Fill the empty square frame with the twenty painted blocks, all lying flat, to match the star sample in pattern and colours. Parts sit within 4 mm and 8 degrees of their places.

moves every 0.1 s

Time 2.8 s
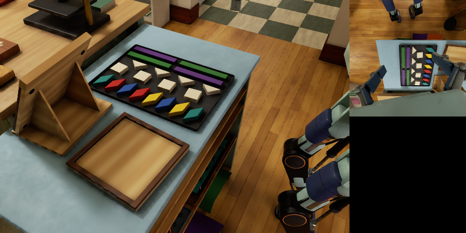C544 R543592460501600500477500403138e619487433

hold
B502502500
B508507500
B517514500
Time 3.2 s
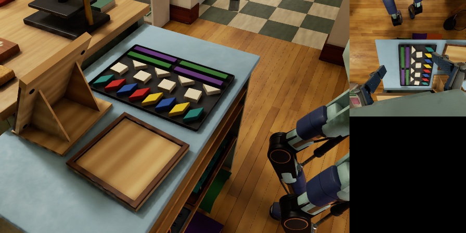C544 R541592458500600500477500403138e618487432

B525522500
B530527500
B534530501
B537532501
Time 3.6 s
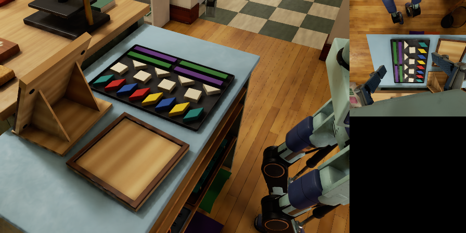C544 R524592450500600500477500403138e603487424

B538533500
B535531500
B532528501
B527523501
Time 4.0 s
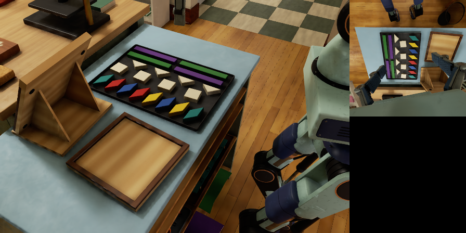C544 R506592440501600500477500403138e584487414

B521518500
B513512500
hold
hold
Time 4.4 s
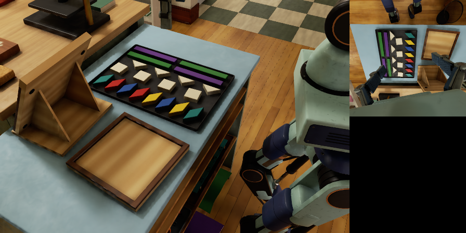C544 R500592437501600500477500403138e576487410

hold
hold
hold
hold
hold
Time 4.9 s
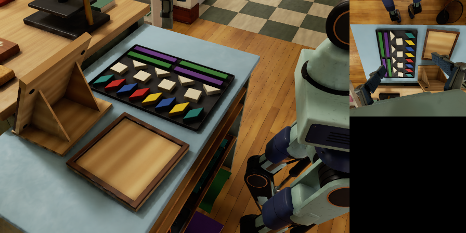C544 R500592437501600500477500403138e577487410

R504500496500499500460
R510501492500497500460
R517506486500495500460
R521513483500493500460
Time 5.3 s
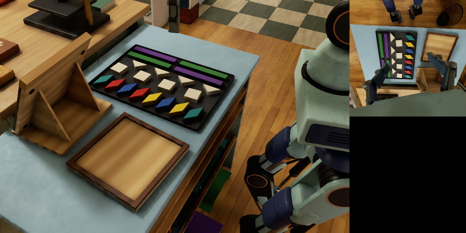C544 R505594433501600500482500402114e580486408

R521527483500492500460
R520541484500490500460
R515550488500489500460
R511554492500488500471
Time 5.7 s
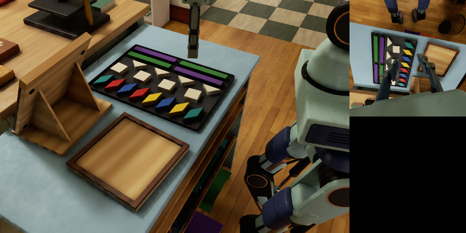C544 R513610427500600500496500400056e580486407

R507556494500488500500
R505556496500488500500
R503555498500489500500
R502551499500489501500
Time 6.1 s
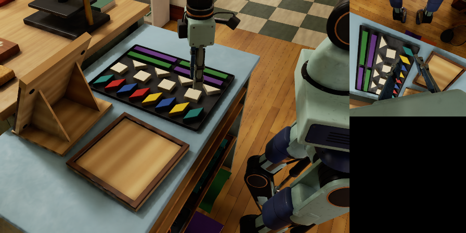C544 R515635425501600500514500401041e564492416

R501542499500491501500
R501533499501493501500
R500524500501495501500
R500515500500497500500
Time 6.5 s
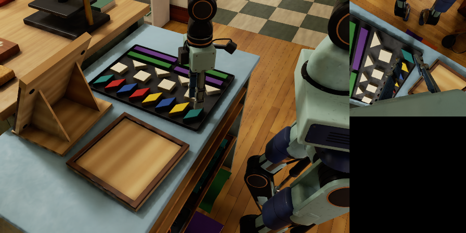C544 R516651424500600500526500403041e550499421

R500509501
hold
R500501500
hold
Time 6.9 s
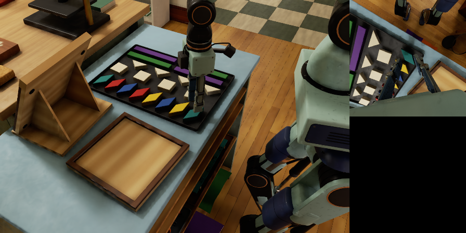C544 R516653424500600500527500404041e548501422

hold
hold
hold
R500504499
R500509499500499500500
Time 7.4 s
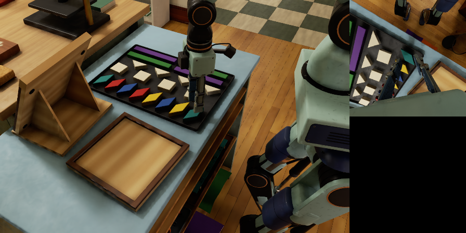C544 R516654424500600500527500404041e547501422

R500515499
R500518500500499501500
R500516500
R500511500
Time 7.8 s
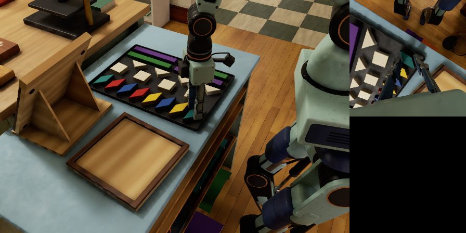C544 R516661424500600500528500404041e541506422

hold
R500501500
R500500501
R500500500500500500486
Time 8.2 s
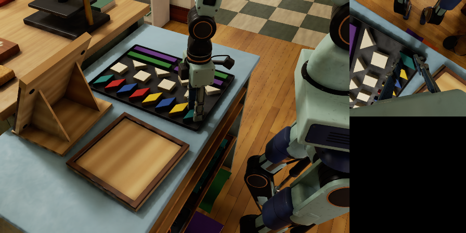C544 R516662424500600500528500404041e540507422

R500500500
hold
hold
hold
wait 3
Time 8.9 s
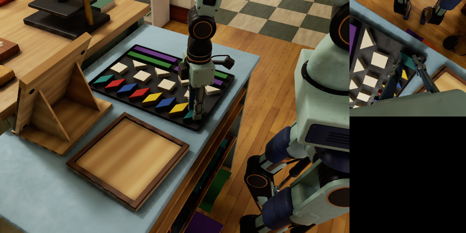C544 R516662424500600500528500404031e540507422

R500494500
R499486499500501500500
R494476495500505500500
R486470490500511500500
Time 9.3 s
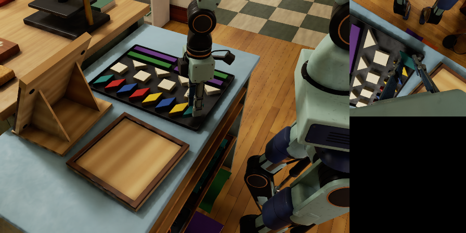C544 R515656423499600500525500403031e545503421

R472472480499516499500
R459479471499519499500
R452488466500520500500
R450494464500521500500
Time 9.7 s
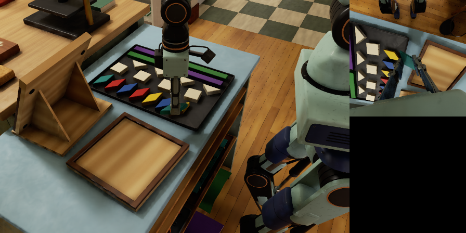C544 R498647412500600500498500400031e544501412

R450498464499521501500
R450500465499521501500
R450501465500520501500
R452503466500519501500
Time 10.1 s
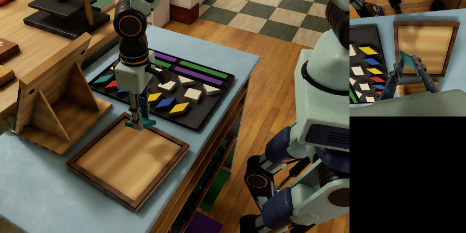C544 R476646396501600500466500406031e533509401

R459507470500517501500
R468510477500514501500
R480511487500510501500
R491510494500505501500
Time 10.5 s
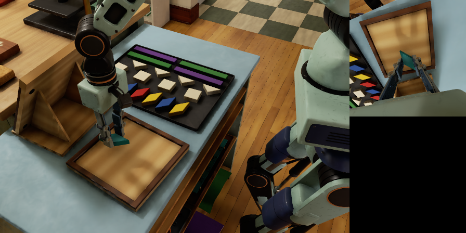C544 R462650386501600501446501416031e524519393

R498507499499502501500
R499503500
R499501500500500501500
R500500500
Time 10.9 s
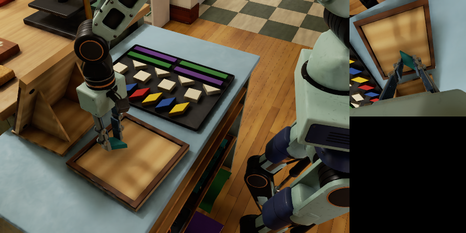C544 R461652386500600500444500417031e523520393

hold
hold
hold
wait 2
R500502500
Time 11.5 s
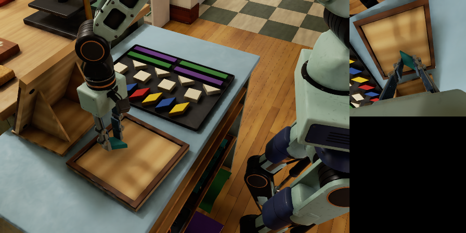C544 R461652386500600500445500417031e524520393

R500505501500500499500
R500506501
R500506501
R500505500
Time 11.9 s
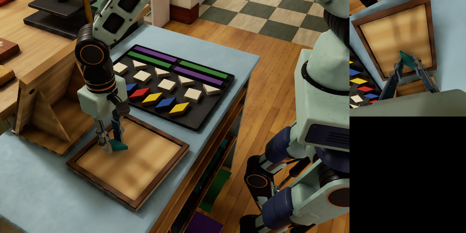C544 R461655386501600500445500417031e522521393

R500505500
R500505500
R500506500
R500506500
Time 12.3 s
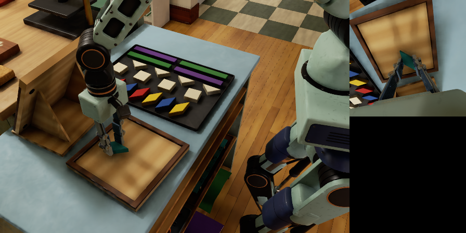C544 R461657386501600500444500417031e521523393

R500505500
R500504500
R500504500
R500504500
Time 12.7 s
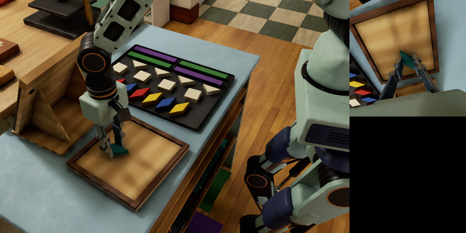C544 R461659386501600500444500417031e520524393

hold
R500501500
hold
hold
R500500500500500500514
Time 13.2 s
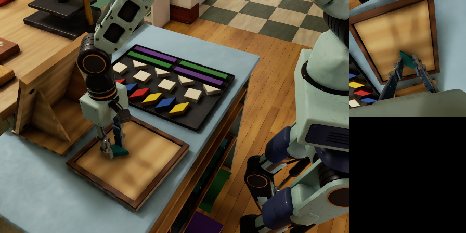C544 R461660386501600500444500417031e520524392

R500500500500500500506
hold
hold
hold
hold
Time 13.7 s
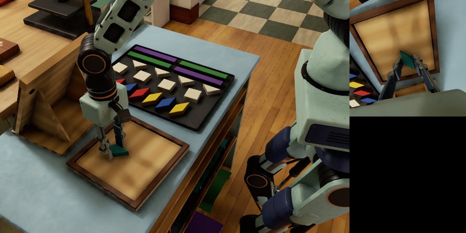C544 R461660386501600500444500417037e520524392

R500494500
R502488501500499500500
R508483508500495500500
R516481516500490500505
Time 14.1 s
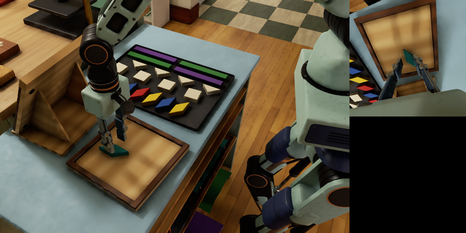C544 R463654388500600500449500414037e523521394

R526484527500484500500
R535490535500480499500
R539495539500480499500
R541498541500479500500
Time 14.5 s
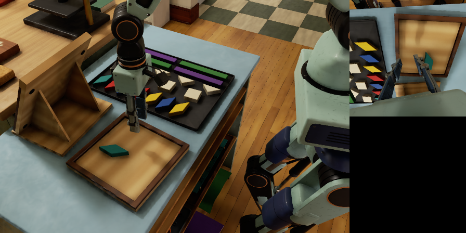C544 R479650404500600500476500403042e531510404

R541499542500478500500
R540501541501478499500
R540503540501479499500
R538505538500480499500
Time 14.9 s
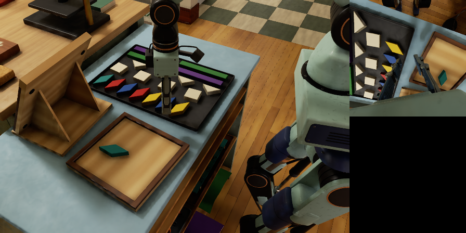C544 R497651421500600500509500400042e541504417

R531508531500483499500
R524511524501486499500
R514512514501490500500
R506510507500495500500
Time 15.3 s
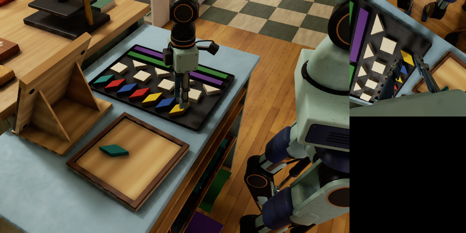C544 R506655430499600500528500404042e544505425

R502507503500498499500
hold
hold
R500500500
hold
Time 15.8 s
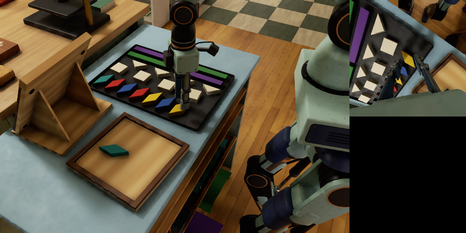C544 R506657430500600500529500404042e542506426

hold
hold
R500503499
R500506499
R500509500500501501500
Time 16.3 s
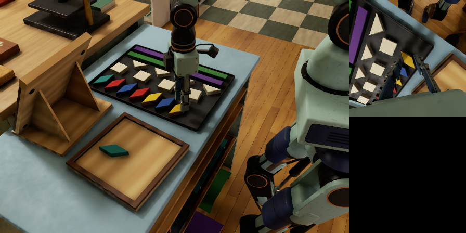C544 R506658430500600500529500404042e541507426

R500510500
R501509500
R500506500
R500504500
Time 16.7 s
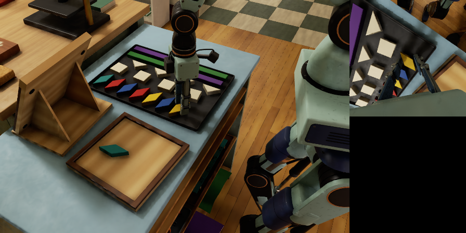C544 R506662430500600500528500404042e539509427

hold
hold
R500500500500500500485
hold
hold
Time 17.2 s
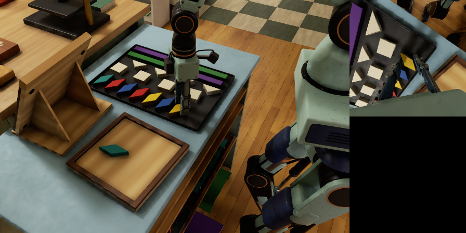C544 R506662430500600500528500404037e538509427

hold
hold
hold
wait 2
R500493500
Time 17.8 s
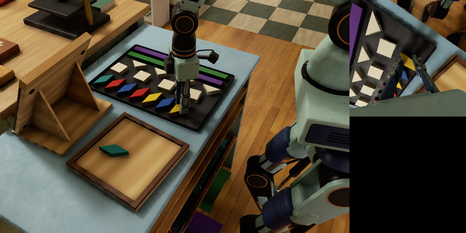C544 R506662430500600500528500404031e538509427

R499486499500499500500
R498481497500494500500
R494479495500487499500e516489503
R487479489500481499500
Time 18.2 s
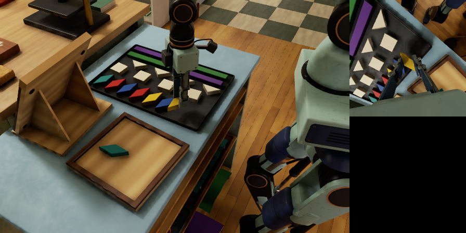C544 R504653428500600500541500409031e544505426

R480482483500477500500
R475487479500475500500
R473492477500474499500
R472496476500473499500
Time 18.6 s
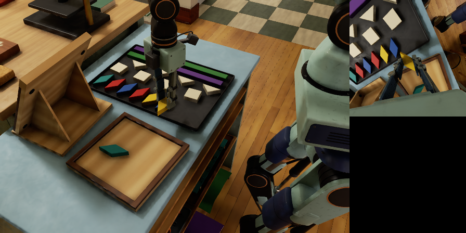C544 R493648419501600500573500432031e544505425

R472498476500474500500
R472499477499475501500
R472500476499474501500
R472501476500474500500
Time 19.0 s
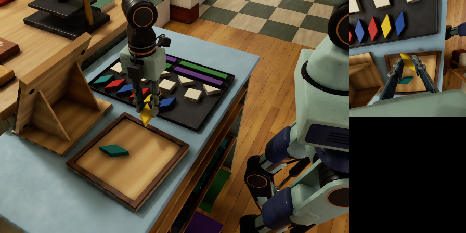C544 R480648409501600500594499466031e537510425

R472502476500474500500
R473504477500475501500
R473505478500475501500
R478508482500479500500
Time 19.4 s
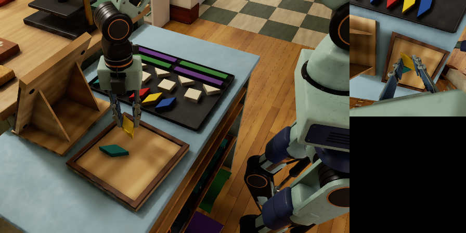C544 R468649399501600500600499504031e528518424

R483510486500483500500
R490510492500488501500
R496507497500493501500
R499505499
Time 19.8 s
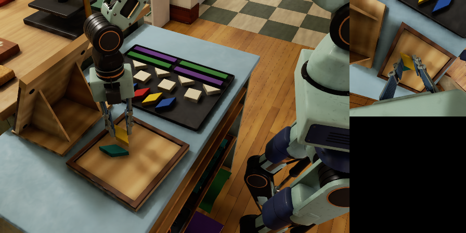C544 R465653396501600501598499520031e524524424

hold
R500501500
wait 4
R500501500
R500503500499500500500
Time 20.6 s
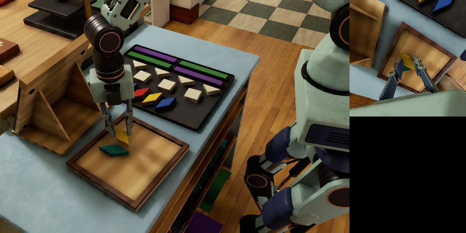C544 R465654396501600500598499519031e523524424

R500504500
R500505500
R500506500
R500506500
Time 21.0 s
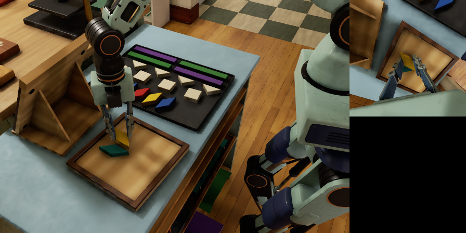C544 R465656396501600499598499519031e523526424

R500505500
R500505499
R500505499
R499504499
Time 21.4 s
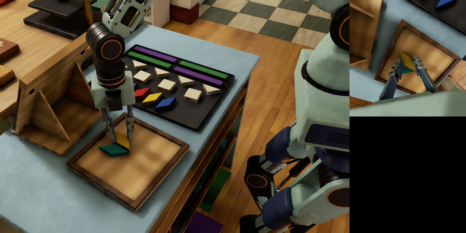C544 R465659395501600500598499519031e522527424

R499503499
R499503499
hold
hold
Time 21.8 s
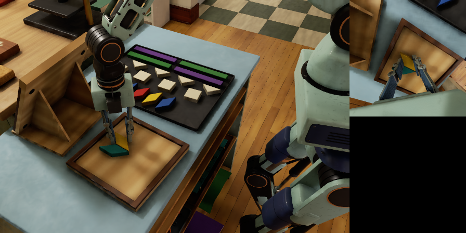C544 R464660395501600500598499519031e521528424

hold
R500500500500500500514
R500500500500500500506
hold
hold
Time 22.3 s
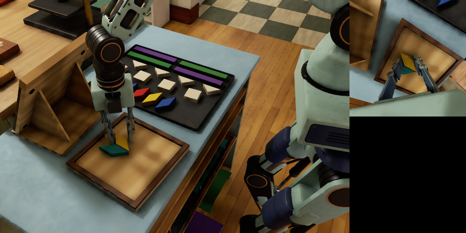C544 R464660395501600500598499519037e521528424

hold
hold
R500494500
R501488501500501500500
R506482508500505500500
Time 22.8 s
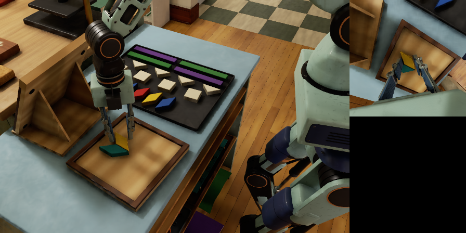C544 R465656395501600500598500518037e522526424

R512480517500510500505
R521484529500515500500
R528490538500518500500
R532495543500520499497
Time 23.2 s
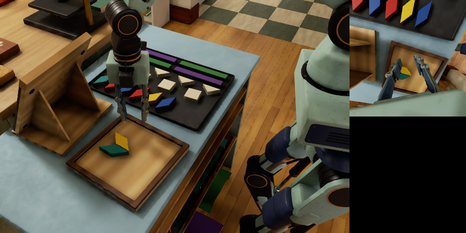C544 R475650409500600500600500494042e531517428

R534498546500521499500
R532502544500520500500
R531505542500519500500
R526508535500516499500
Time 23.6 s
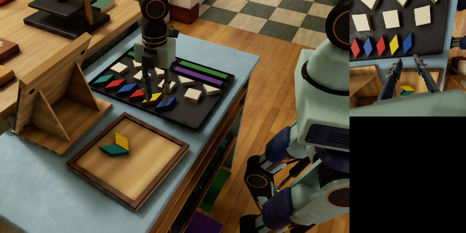C544 R488651426499600499594500467040e541510434

R518511527501513499500
R510512515501509500500
R505511506500505500500
R502507502
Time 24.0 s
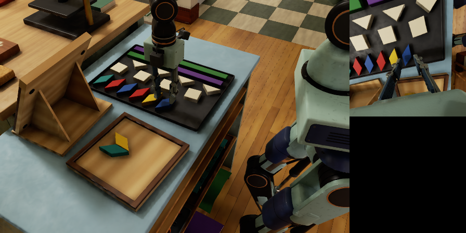C544 R493656434500600499589500454040e542511437

R500503501
hold
hold
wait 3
R500505499500501500500
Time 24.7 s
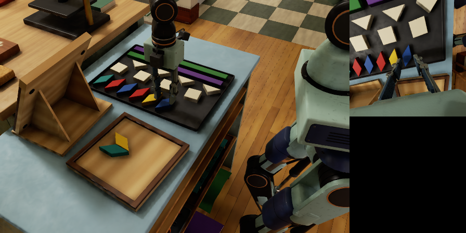C544 R493656434500600500589500454040e541512437

R499510498500502500500
R499513498
R500511500
R499506501
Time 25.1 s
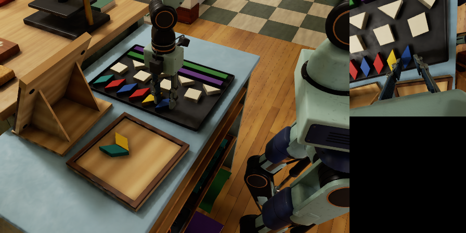C544 R493661433500600500588500452040e538515437

R498502501
hold
hold
R500500500500500500487
